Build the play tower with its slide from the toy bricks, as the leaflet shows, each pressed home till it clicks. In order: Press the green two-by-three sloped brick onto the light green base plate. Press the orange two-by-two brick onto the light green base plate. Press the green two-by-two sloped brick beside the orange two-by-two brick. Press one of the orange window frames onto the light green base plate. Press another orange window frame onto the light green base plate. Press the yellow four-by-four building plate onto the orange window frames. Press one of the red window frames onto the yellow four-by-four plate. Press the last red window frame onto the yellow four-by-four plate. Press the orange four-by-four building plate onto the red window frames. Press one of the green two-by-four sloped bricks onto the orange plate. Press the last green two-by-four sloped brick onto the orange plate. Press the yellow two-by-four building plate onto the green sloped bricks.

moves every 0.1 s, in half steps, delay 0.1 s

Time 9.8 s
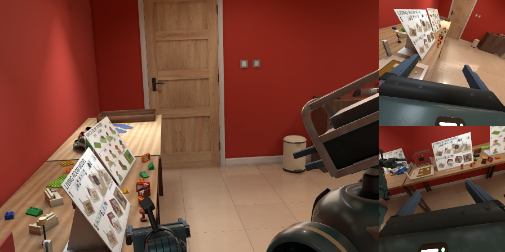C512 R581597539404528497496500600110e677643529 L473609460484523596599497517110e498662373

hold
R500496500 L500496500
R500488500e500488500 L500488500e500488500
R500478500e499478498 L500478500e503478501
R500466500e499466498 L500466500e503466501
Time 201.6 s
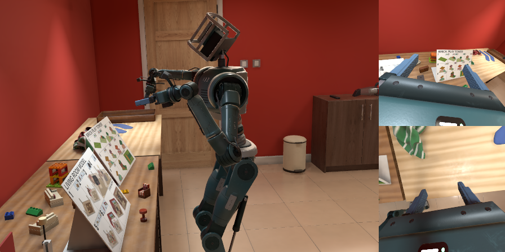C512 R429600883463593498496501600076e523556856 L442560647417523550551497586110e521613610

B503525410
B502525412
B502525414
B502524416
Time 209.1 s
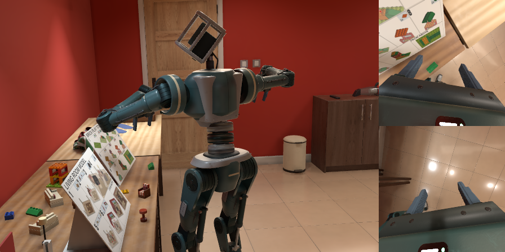C512 R609600863481593531586501551076e629556773 L429617755482594528569492572090e399590680

L476590519490464490500
L470590515490464488500
L470584509490464488500
L478578503492464490500
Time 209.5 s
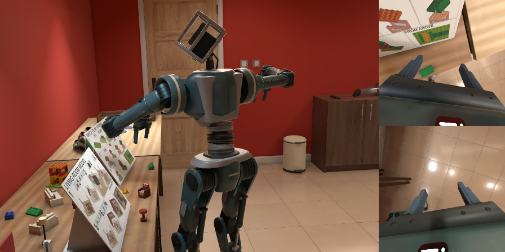C512 R609600863481593531586501551076e629556773 L424638760483597514543494590090e405599683

L492568494494462492500
L506558486496460496500
L527538471498462502500
L547522457498464508500e510516494
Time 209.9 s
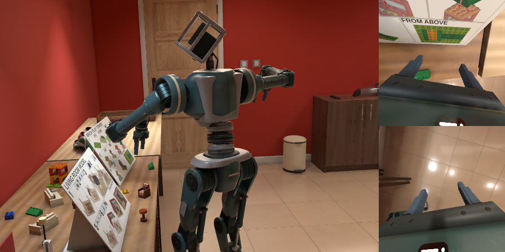C512 R609600863481593531586501551076e629556773 L423651758485599505516497599090e409605683

L565506446496466514500e500498504
L571496442496468516500e494486518
L567494446496472516500e495484524
L551500455496478512500e499486526
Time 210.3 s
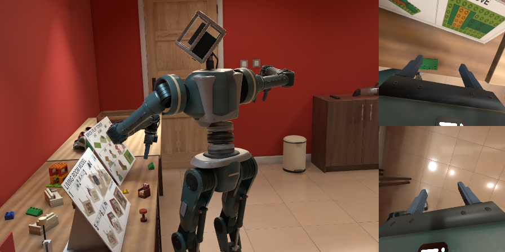C512 R609599863481593531586501551076e629556773 L434653748476597500496499600090e409604684

L531510469496486508500e498488518
L512518482498492504500e498494508
L502514494e498498502
L500506498
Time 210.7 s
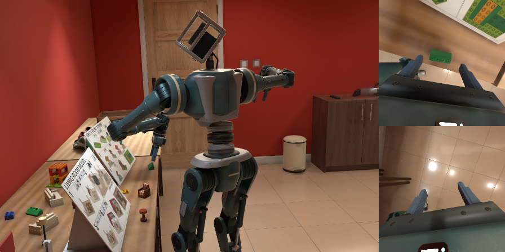C512 R609600863481593531586501551076e629557773 L441655741469595496484499599090e408602687

hold
hold
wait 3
L498510500
L498522498
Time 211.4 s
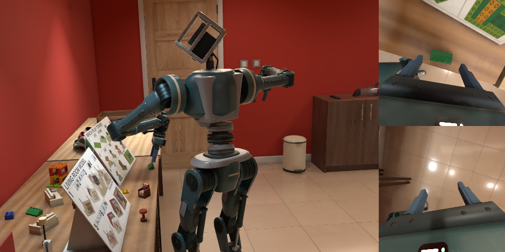C512 R609600863481593531586501551076e629557773 L441655741470595495484500599090e408602687

L494534498
L492536498500498500500
L492534498
L492530498
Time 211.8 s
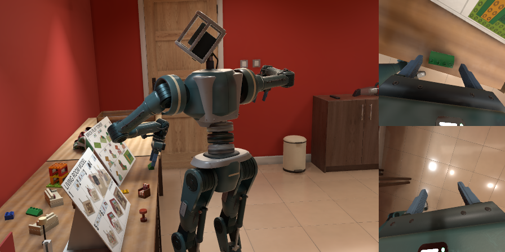C512 R609600863481593531586501551076e629557773 L440663741470595495483500599090e409604685

L492522498
L494514498
L498508500
hold
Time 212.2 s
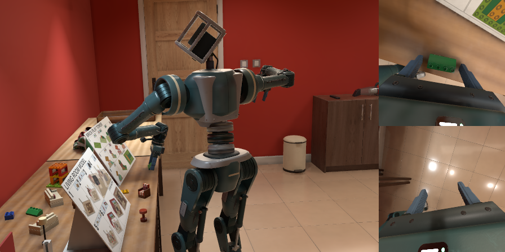C512 R609600863481593531586501551076e629557773 L439666741470595495483500599090e409604684

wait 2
L500498500500500500460
L500498500500500500460
L500500500500500500460
L500500500500500500460
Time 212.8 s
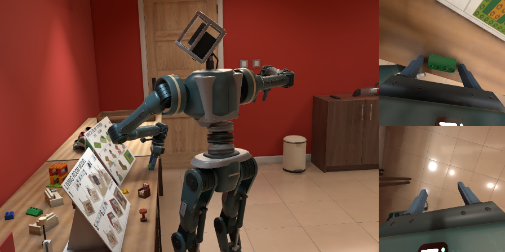C512 R609600863481593531586501551076e629557773 L439666741470595495483500599081e409605684

L500500500500500500460
L500500500500500500460
L500500500500500500490
L500500500500500500490
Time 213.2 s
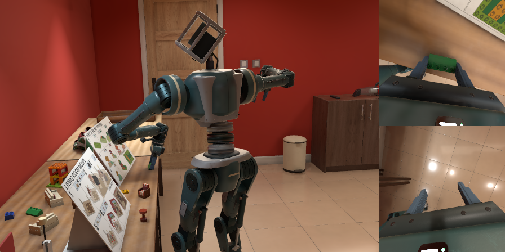C512 R609600863481593531586501551076e629557773 L439666741470595495483500599062e409605684

L500500500500500500490
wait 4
L498484500
L494466500500504500500
L478446501500512502500
L462432501500520502500
L446418503500530500500
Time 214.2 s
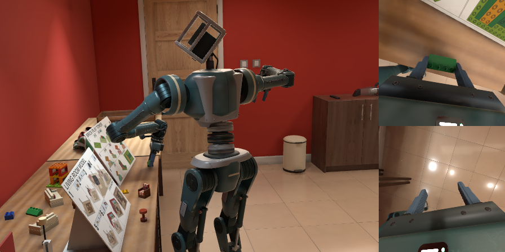C512 R609600863481593531586501551076e629557773 L437660741469595496487500599062e407602684

L436412504500536500500
L430412502500538502500
L430412502500538502500e463428455
L430410502502538502500
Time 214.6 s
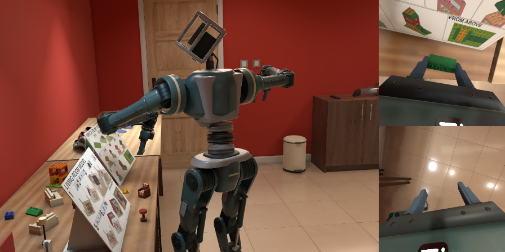C512 R609600863481593531586501551076e629557773 L423640741468595505514500599062e397586674

L430408504502540502500
L432412502502538502500
L428410504500538502500
L428410504500538502500
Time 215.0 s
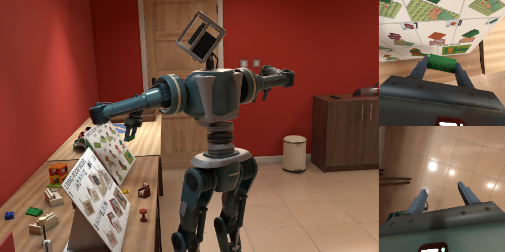C512 R609600863481593531586501551076e629556773 L408621741470594515541499591062e393574664

L430410504500538502500
L430412504502536502500
L428412504500534502500
L426414504500532504500
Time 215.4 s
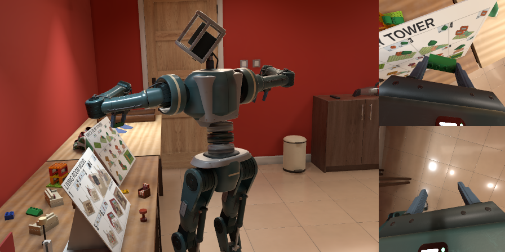C512 R609600863481593531586501551076e629556773 L396605742474594521561499579062e392567658

L420418504500530504500
L412438494500532506500
L404462484500534506500
L403496468504534504500
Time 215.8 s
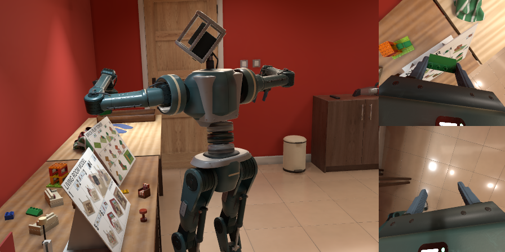C512 R609600864481593531586501551076e629556773 L379589742477594527577501563062e392563656

L407526456504534502500
L417548446504534502500
L424558442502534500500
L432564440500534500500
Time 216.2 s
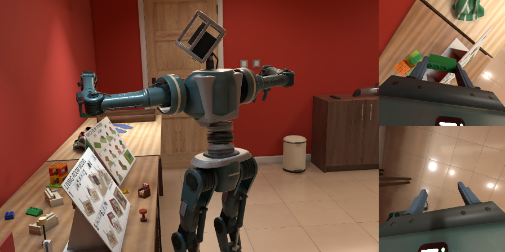C512 R609600863481593531586501551076e629556773 L360592734484593534591500543062e394563647

L438568438498534500500
L442570433498536500500
L446574431496536500500
L450574431494536502500
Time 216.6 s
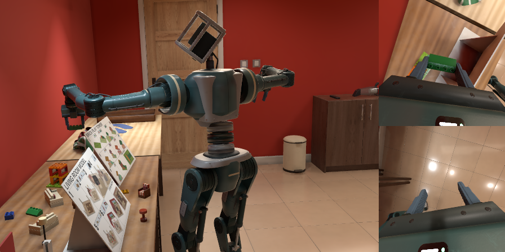C512 R609600863481593531586501551076e629556773 L346608719495593536599499516062e396564640

L452576431494536502500
L454576433494536502500
L456572439494534502500
L467566451496526502500
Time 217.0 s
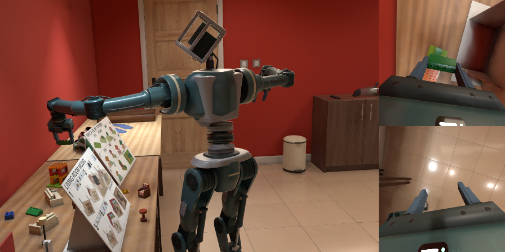C512 R609600863481593531586501551076e629556773 L337622706502594533600500493062e396567642

L475558463496520500500
L485546478
L494534492498504502500
L500518498
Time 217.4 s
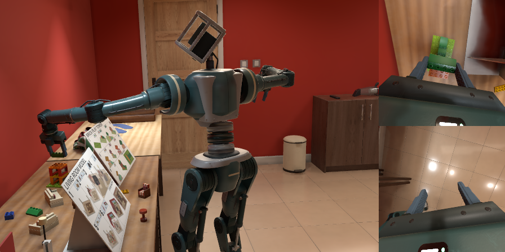C512 R609600863481593531586501551076e629556773 L332634698507595531598499478062e395572648

hold
hold
hold
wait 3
L500508492500496498500
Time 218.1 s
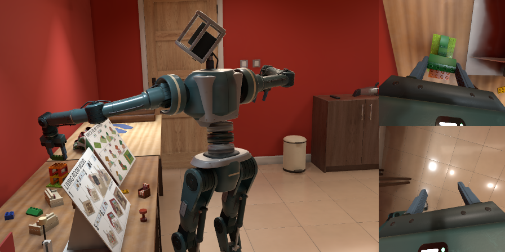C512 R609600863481593531586501551076e629556773 L332636698506595530598500478062e395572648

L500514486500494496500
L500516488
L502514496500498498500
L502510500
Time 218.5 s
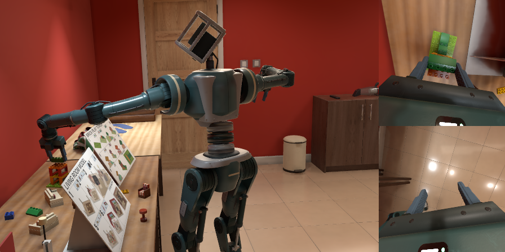C512 R609599863481593531586501551076e629556773 L332639696507595530598499481062e395573648

L500508500
hold
hold
hold
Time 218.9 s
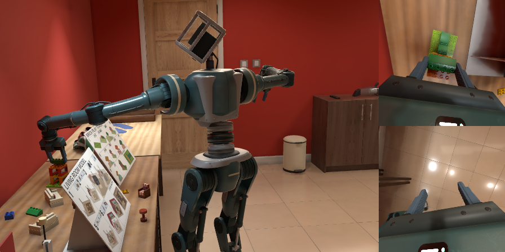C512 R609600863481593531586501551076e629556773 L332640696507595530598498481062e395574649

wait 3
L502502500500502502500
L502504500
L500508500
L500512500
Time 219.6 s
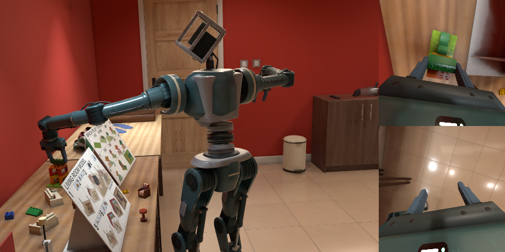C512 R609600863481593531586501551076e629556773 L332641696507595530598499481062e395574648

L500516500498500500500
L500522500496500500500
L500530498494500500500
L500532498496500498500
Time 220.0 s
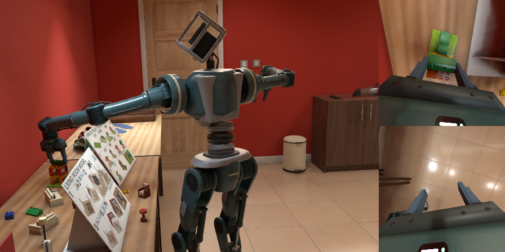C512 R609600863481593531586501551076e629556773 L332642696507595530598499481062e395574649

L500532498500500498500
hold
L500524500500500502500
L500512500500500500500
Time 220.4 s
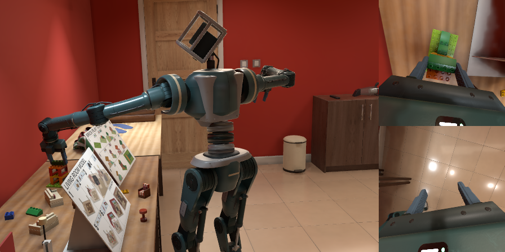C512 R610600863480593531586501551076e629556773 L332643696507595530598499481062e395575650

L500500500
L500498500
hold
hold
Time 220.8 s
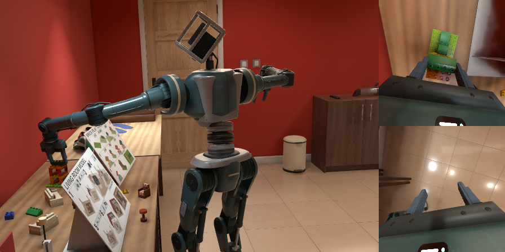C512 R609600863481593531586501551076e629556773 L332643696507595530598499481062e395574648

hold
hold
L500496500
hold
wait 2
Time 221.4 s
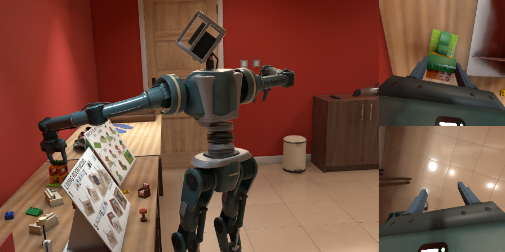C512 R609599863481593531586501551076e629556773 L332642696507595530598499481062e395574648

L498500500500500500513
hold
hold
hold
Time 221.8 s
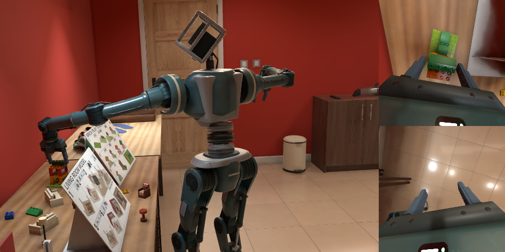C512 R609600863481593531586501551076e629556773 L332642696507595530598499481075e395574649

hold
L502500500
hold
L500500500
hold
L500498500500500500514
L500484500500498500500
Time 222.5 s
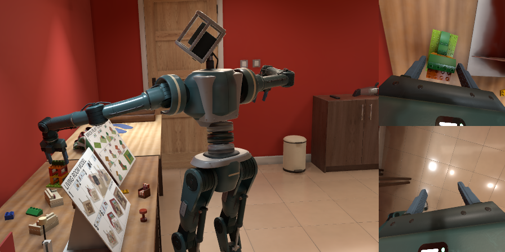C512 R609600863481593531586501551076e629556773 L332642696507595530598499481075e395574649

L500468500500494500500
L500448494502486500500
L500438488502478500500
L497446476502470500500
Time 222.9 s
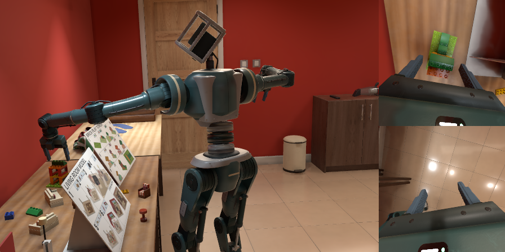C512 R609600864481593531586501551076e629556773 L332636696505595531599499485089e395571645

L499462468500464498500
L499482460500462498500
L499494458502462500500
L501498456502462500500
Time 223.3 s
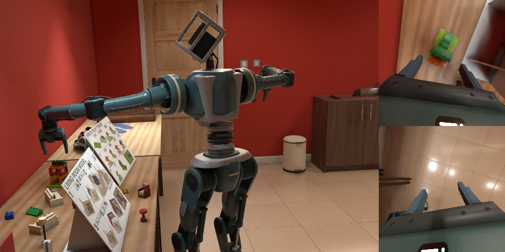C512 R609600863481593531586501551076e629556773 L332628690498595531600499510089e398565636

L501498456502462500500
L501500456502462500500
L499500454500462500500
L499500454500462500500
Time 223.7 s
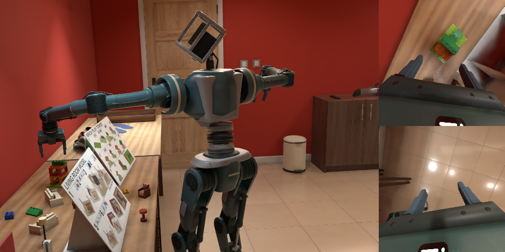C512 R609600863481593531586501551076e629556773 L332628679488595530592499540089e403557626

L501500454500462500500e519478469
L501500454502462502500
L499498454502462502500
L499500454500464500500
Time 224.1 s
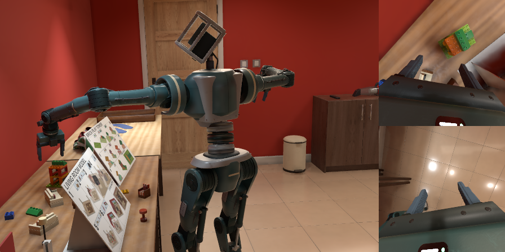C512 R609600863481593531586501551076e629557773 L332628671480594527579499561089e406554621

L499500454500462500500
L501500452500462500500
L503498452500462500500
L501500454500462502500
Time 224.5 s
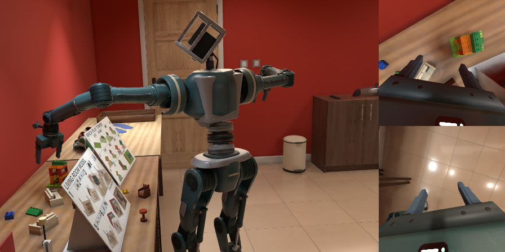C512 R609600863481593531586501551076e629557773 L332628660473594520557499582089e410548617

L501500454500462502500
L501500454500462500500
L501498452500462500500
L503500452500462502500e512488490
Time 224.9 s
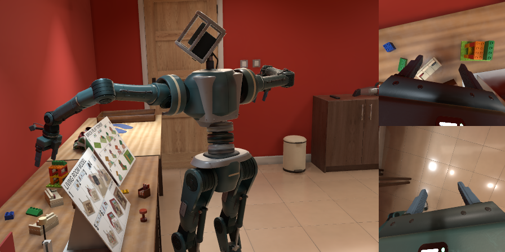C512 R609600863481593531586501551076e629557773 L332628651468594512535499594089e412545615

L503500452500462502500
L503500454502462500500
L503500452500462500500
L503500452500462502500
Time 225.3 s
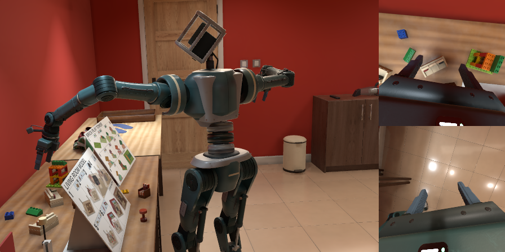C512 R609600863481593531586501551076e629556773 L333628641465594504508499600089e414542614

L503500452500462502500
L503500452500462500500
L503500452500462500500
L503500452498462500500
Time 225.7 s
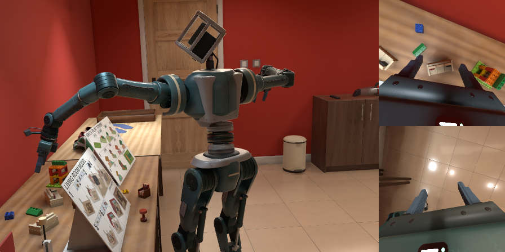C512 R609600863481593531586501551076e629556773 L334628631465593494480499598089e415539614

L503502454498462500500
L503510458500462500500
L503522462500462500500
L501534466500462500500
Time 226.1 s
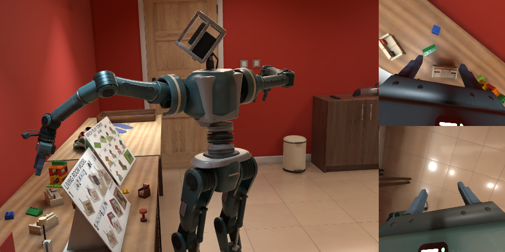C512 R609600863481593531586501551076e629556773 L334629621469593483451499587089e414539615

L499542472500462502500
L497554476498462502500
L495562478498462500500
L496566482500462500500
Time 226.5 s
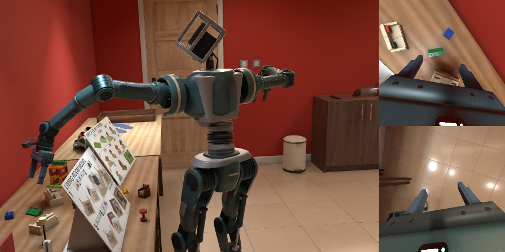C512 R609600863481593531586501551076e629556773 L334637615473593475431499573089e410543618

L496562484500466500500
L498554488498472500500
L498544490498476500500
L498532494500482500500
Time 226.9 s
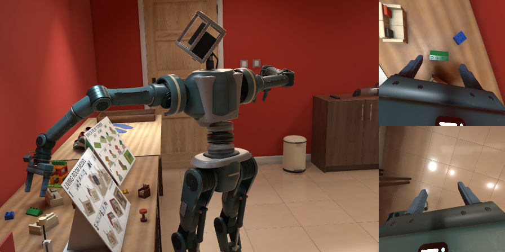C512 R609600863481593531586501551076e629556773 L333650612480593469416500554089e405554623

L500522494500488500500
L500512496
hold
hold
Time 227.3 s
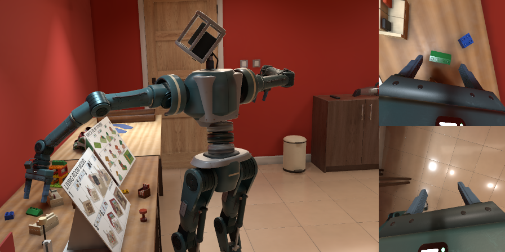C512 R609600863481593531586501551076e629556773 L333655611483593467411500545089e403559625

hold
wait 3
L500512500500498500500
L502524498
L502536496500498500500
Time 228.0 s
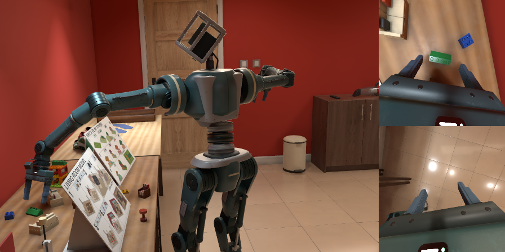C512 R609600863481593531586501551076e629556773 L333657611484593467411500545089e403561626

L500538492
L498538490
L496532488
L496524492
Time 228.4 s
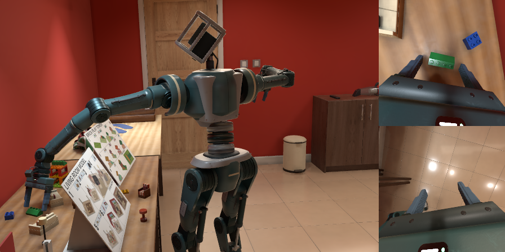C512 R609600863481593531586501551076e629556773 L333665609484593467410500544089e402568629

L496516494
hold
hold
L500500500
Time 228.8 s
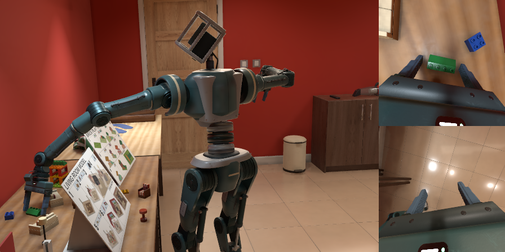C512 R609600863481593531586501551076e629556773 L333667608484593467410500544089e401570630

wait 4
L500502500
hold
hold
hold
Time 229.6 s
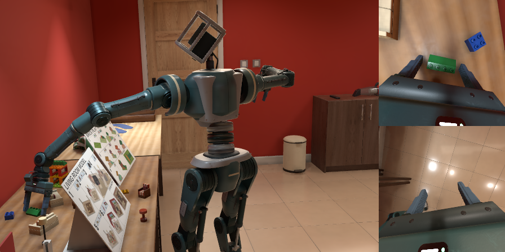C512 R609600863481593531586501551076e629556773 L332667608484593467410500544089e401571630

L500500500500500500460
L500500500500500500460
L500500500500500500460
L500500500500500500460
L500500500500500500460
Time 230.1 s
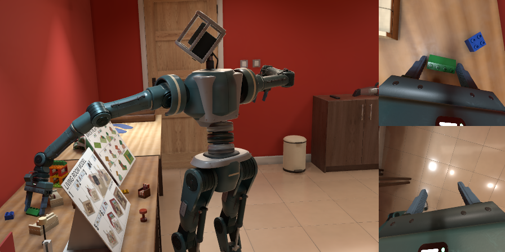C512 R609600863481593531586501551076e629556773 L332667608484593467410500544069e401571630

L500500500500500500490
L500500500500500500490
L500500500500500500490
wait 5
L500484502
L498468506
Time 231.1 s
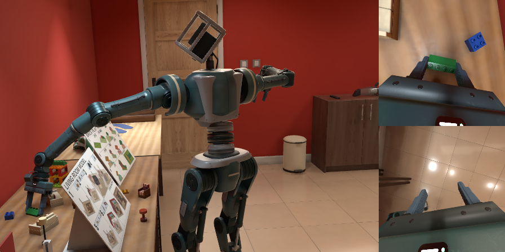C512 R609600863481593531586501551076e629556773 L333666608484593467410500544062e401570630

L491454526500496500500
L483452552500494500500
L474454575500492500500
L468458589500490500500
